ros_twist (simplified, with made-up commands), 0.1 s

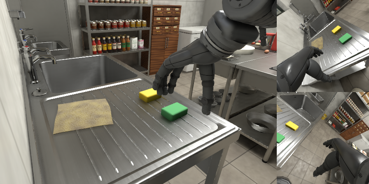R 435 9 1168, 0 0 -100, 100 0 0, 96, tips 15 -12 123, 21 106 124, 4 106 125, -13 107 122, -28 104 102. L 306 441 1098, 0 0 -100, -100 -5 0, 91, tips 15 6 124, 21 -99 126, 4 -100 125, -13 -101 122, -28 -100 104. Camera 66 716 1281, 76 -48 -44, -53 -85 2

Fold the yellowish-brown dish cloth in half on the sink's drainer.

right_twist: {linear: {x: 0.003, y: 0.000, z: -0.001}, angular: {x: 0.00, y: 0.00, z: 0.00}}
right_gripper: {position: 0.096}
right_thumb: {thumb_x: 0.000, thumb_y: 0.000, thumb_z: 0.000}
right_index: {index_x: 0.000, index_y: 0.000, index_z: 0.000}
right_middle: {middle_x: 0.000, middle_y: 0.000, middle_z: 0.000}
right_ring: {ring_x: 0.000, ring_y: 0.000, ring_z: 0.000}
right_little: {little_x: 0.000, little_y: 0.000, little_z: 0.000}
left_twist: {linear: {x: 0.133, y: 0.070, z: -0.046}, angular: {x: 0.00, y: 0.01, z: 0.63}}
left_gripper: {position: 0.070}
left_thumb: {thumb_x: 0.001, thumb_y: -0.056, thumb_z: -0.002}
left_index: {index_x: 0.000, index_y: 0.050, index_z: -0.003}
left_middle: {middle_x: 0.000, middle_y: 0.047, middle_z: 0.000}
left_ring: {ring_x: 0.000, ring_y: 0.043, ring_z: 0.000}
left_little: {little_x: 0.000, little_y: 0.000, little_z: 0.000}
